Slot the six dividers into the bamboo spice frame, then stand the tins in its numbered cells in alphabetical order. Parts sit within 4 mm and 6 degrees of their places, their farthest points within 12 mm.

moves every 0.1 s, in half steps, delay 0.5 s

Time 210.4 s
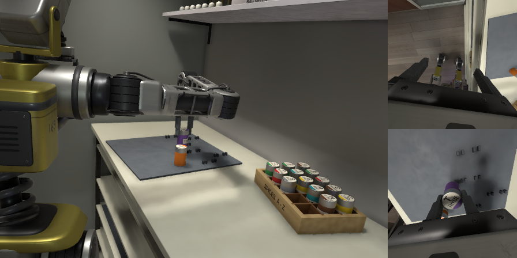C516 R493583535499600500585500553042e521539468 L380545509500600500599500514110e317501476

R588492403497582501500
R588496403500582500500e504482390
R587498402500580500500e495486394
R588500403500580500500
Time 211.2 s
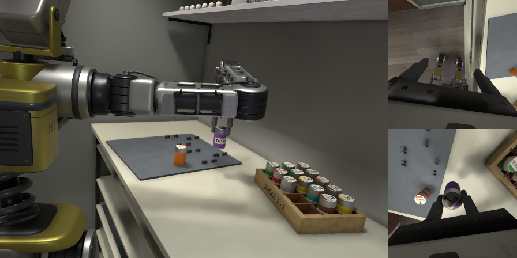C516 R530571494500600501581501441042e530528422 L380545509500600500599500514110e317501476

R588498403498580499500e481498457
R588500405498578499500e485498468
R583500410500576500500e490496479
R572500422500566500500e491494487
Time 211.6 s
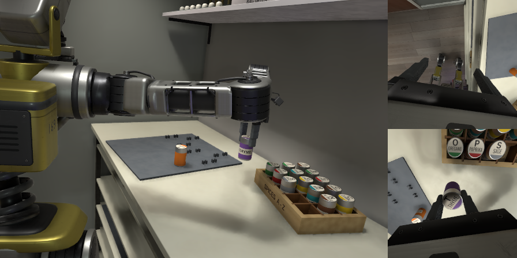C516 R547571475500600500538500407042e527524408 L380545509500600500599500514110e317501476

R557498439499552497500e499498497
R538498461499534497500
R521500477498520499500
R510500489
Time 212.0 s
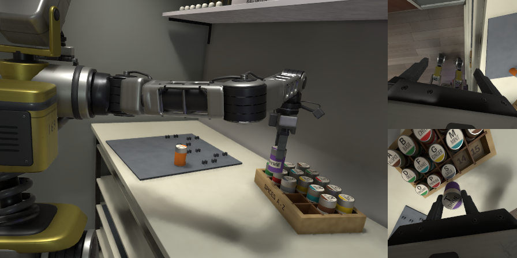C516 R569571452499600501470500405042e522523397 L380545509500600500599500514110e317501476

R504500497500502500500
hold
hold
R499518502
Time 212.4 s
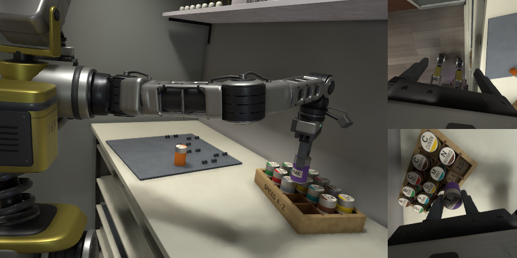C516 R578571442500600500444500417042e521523396 L380545509500600500599500514110e317501476

R499538502
R502554501
R500564500
R500562500
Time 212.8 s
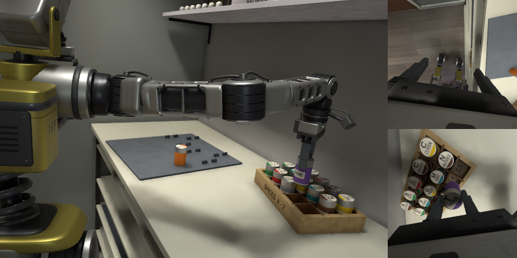C516 R578571441500600500443500418042e522523396 L380545509500600500599500514110e317501476

R500552500
R500542500
R500532500e502516501
R500520500e502514501
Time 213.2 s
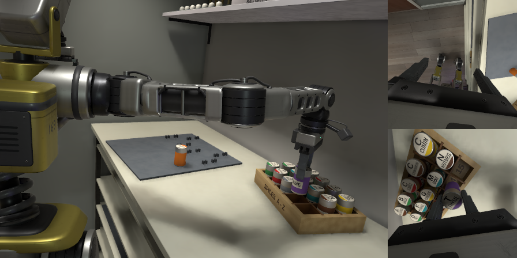C516 R578583441500600500443500418042e522526396 L380545509500600500599500514110e317501476

R499512502
R500506500
hold
R500500500
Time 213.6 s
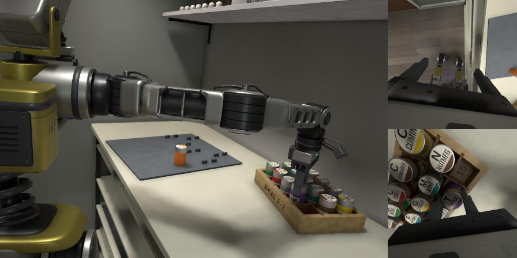C516 R578592441500600500443500418042e522529396 L380545509500600500599500514110e317501476

hold
R500500500500500500513
hold
hold
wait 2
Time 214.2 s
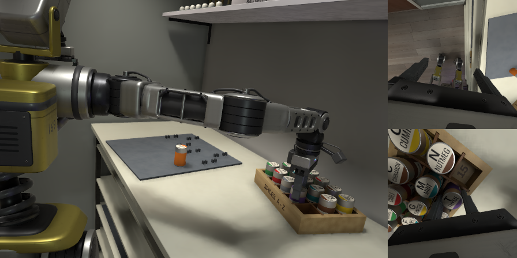C516 R578594441500600500443500418042e522530396 L380545509500600500599500514110e317501476

hold
R500484500
R499464502
R490436506500498500500
R476420517500496500500e493472492
R445434542500488500500e495482493
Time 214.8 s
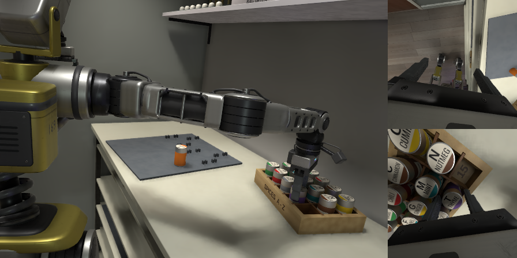C516 R578594441500600500443500418055e522530396 L380545509500600500599500514110e317501476

R416462565500482500500e495490493
R401480578499478502500e498492499
R398488579499478502500e504496509
R398494579499478502500e512500521
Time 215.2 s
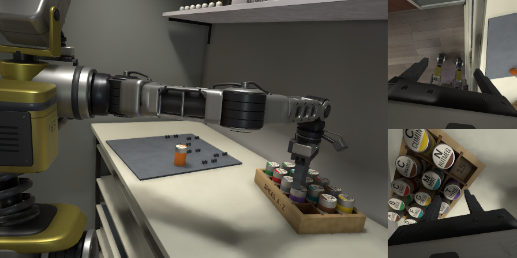C516 R576581443501600500444501417055e521526395 L380545509500600500599500514110e317501476

R397496581500478500500e517502533
R395498580502478501500e520502541
R395500580501476503500e524506555
R398504579499476502500e527510567
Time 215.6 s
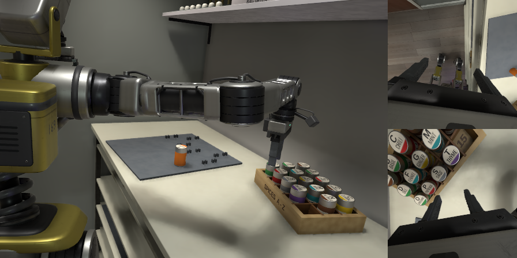C516 R556575459501600500458500409055e521524395 L380545509500600500599500514110e317501476

R400506580500478500500
R400508580502478501500
R399514577501478503500
R402520576499480502500
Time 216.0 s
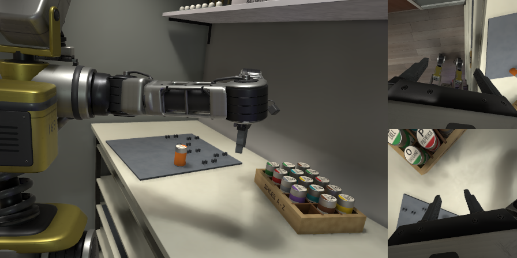C516 R536575474501600500471500404055e524524401 L380545509500600500599500514110e317501476

R409526571500480500500
R426530559502484501500
R445532544502488501500
R467528526500492500500
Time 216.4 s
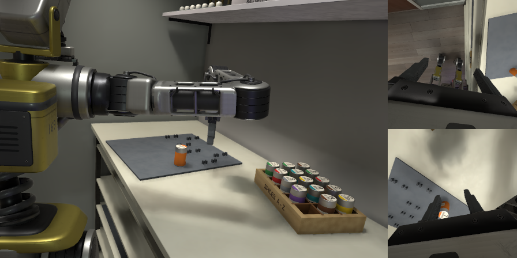C516 R511577493500600500491500400055e530527424 L380545509500600500599500514110e317501476

R486522511500496500500
R496512503
hold
R500500500
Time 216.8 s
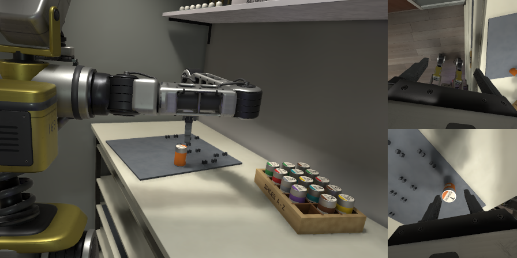C516 R494583507500600500503500400055e530532444 L380545509500600500599500514110e317501476

hold
R500504500
R500522500500502500500
R502540501500504500500
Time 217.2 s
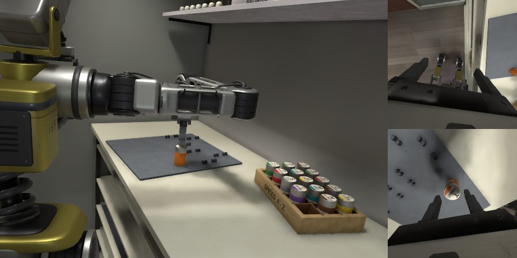C516 R492586508500600500505500400055e529533446 L380545509500600500599500514110e317501476

R502542501
R500534500
R498518499
hold
R500500500
hold
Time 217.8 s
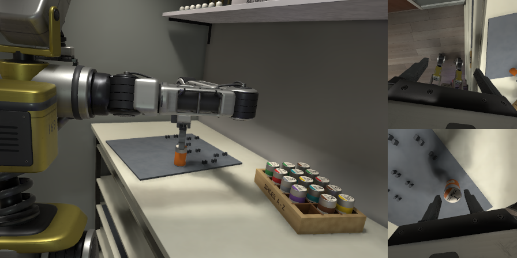C516 R492592508500600500503500400055e529533446 L380545509500600500599500514110e317501476

R502500501500500500483
hold
R500500500
hold
R500498500500500500494
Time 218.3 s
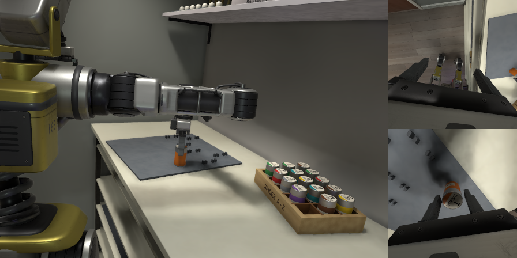C516 R492595508500600500503500400055e529534446 L380545509500600500599500514110e317501476

R500484500
R501464498
R509438491500494500500
R521416484500484500500
R548420462500462500500
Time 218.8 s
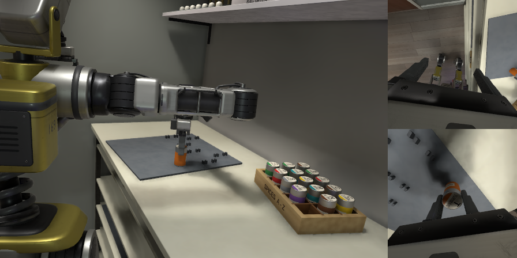C516 R492595508500600500503500400042e529534446 L380545509500600500599500514110e317501476

R574438441500442500500e508478412
R589456428500432500500e502484398
R593468426499428502500
R593478421498426499500
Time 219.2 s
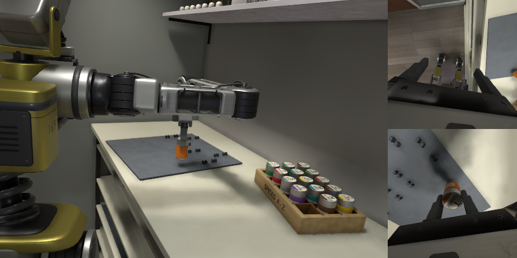C516 R494585507500600500506500400042e530533445 L380545509500600500599500514110e317501476

R594486419499424497500
R594492419500424500500
R594496419500424500500e474502427
R592498419500422500500e475508438
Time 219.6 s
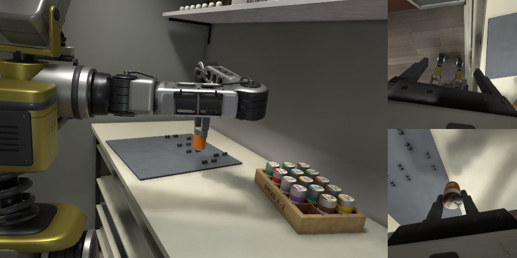C516 R513572492499600501554501416042e530528422 L380545509500600500599500514110e317501476

R590500418498422499500e477508448
R591500416499422497500e478506455
R591500416501422498500e480506463
R589502415500424500500e483504471
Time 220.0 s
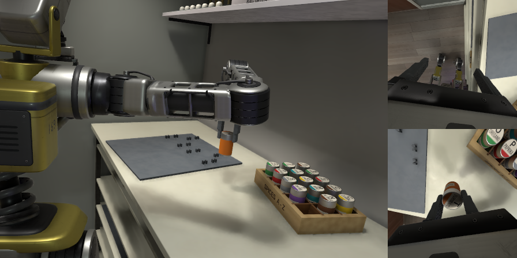C516 R534570474499600501591501458042e525526403 L380545509500600500599500514110e317501476

R588502414500424500500e487504480
R585502415499426497500e494500490
R580502419499430497500e497500496
R567504433498440499500
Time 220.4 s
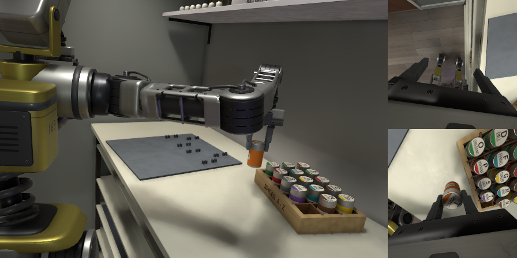C516 R554569455500600500599500515042e520528392 L380545509500600500599500514110e317501476

R550506449500452500500
R535506466499466497500
R521504481499480497500
R508502493
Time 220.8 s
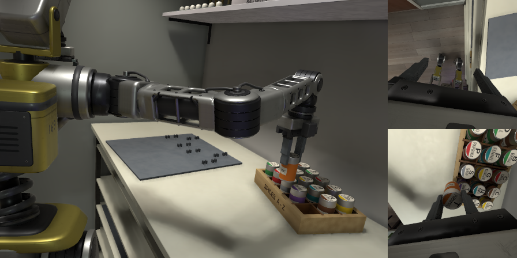C516 R572570436500600500577500564042e518528390 L380545509500600500599500514110e317501476

R503500499500498500500
hold
hold
R499516502
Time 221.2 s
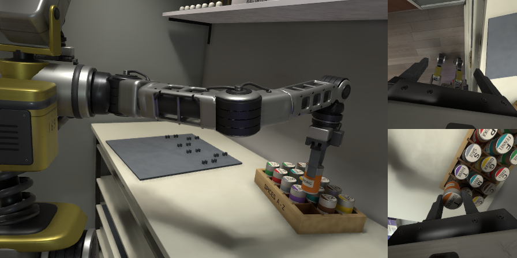C516 R581571428500600500558500582042e519528391 L380545509500600500599500514110e317500476

R498536504
R499556502
R500564500e498530495
R500562500e500532500
R500552500
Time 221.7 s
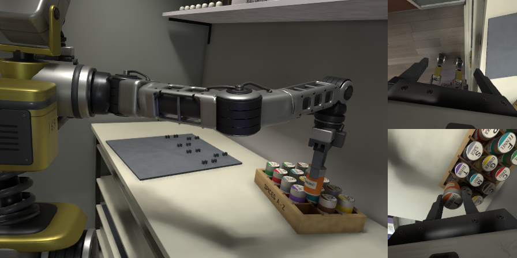C516 R581572428500600500557500582042e519528391 L380545509500600500599500514110e317500476

R500542500
R498532499
R500520500
R500512500
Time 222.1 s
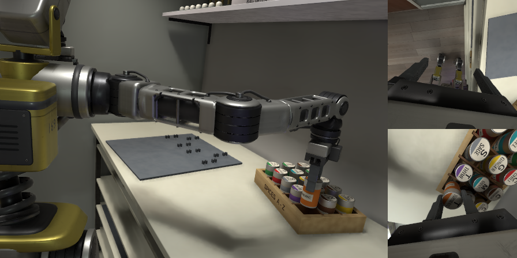C516 R581584428500600500557500582042e519534390 L380545509500600500599500514110e317500476

hold
hold
R500502500500500500514
hold
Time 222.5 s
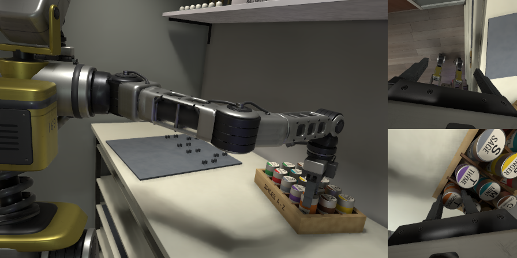C516 R581592428500600500557500582042e519536390 L380545509500600500599500514110e317500476

hold
hold
hold
hold
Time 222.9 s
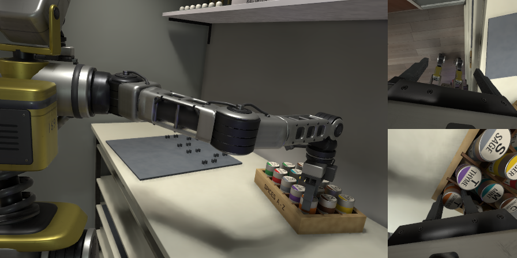C516 R581594428500600500557500582043e519537390 L380545509500600500599500514110e317500476

R500484500
R500462500
R498432499
R496408498e500468500 Le501500498
R493392496e501462503
R489390495e499458502
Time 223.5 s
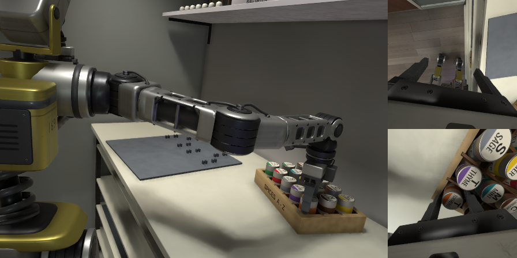C516 R581593428500600500557500582056e519536390 L380545509500600500599500514110e317500476

R482408491e494464495
R479434487e488474487
R477466488
R479490489
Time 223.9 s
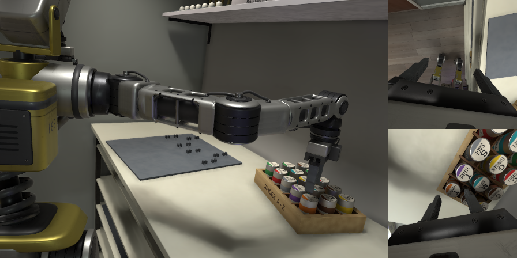C516 R580574427500600500557500582056e519529390 L380545509500600500599500514110e317501476

R487500494
hold
hold
hold
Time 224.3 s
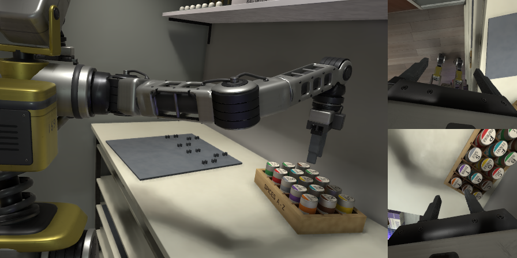C516 R576559425500600500557500582056e517524388 L380545509500600500599500514110e317500476

hold
hold
hold
hold
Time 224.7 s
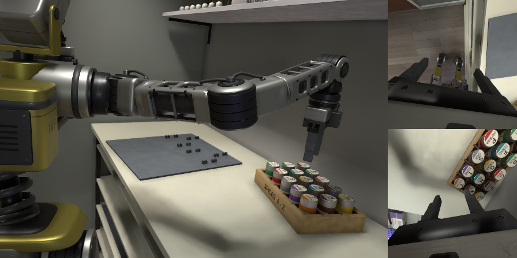C516 R574559425500600500557500582056e515524386 L380545509500600500599500514110e317500476

hold
hold
hold
hold
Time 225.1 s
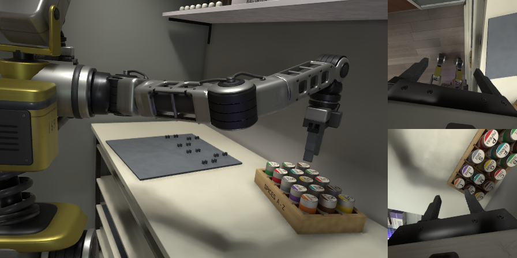C516 R574559425500600500557500582056e515524386 L380545509500600500599500514110e317500476

hold
hold
hold
hold
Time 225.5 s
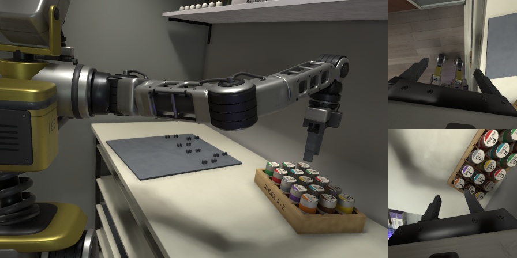C516 R574559425500600500557500582056e516524386 L380545509500600500599500514110e317500476

done
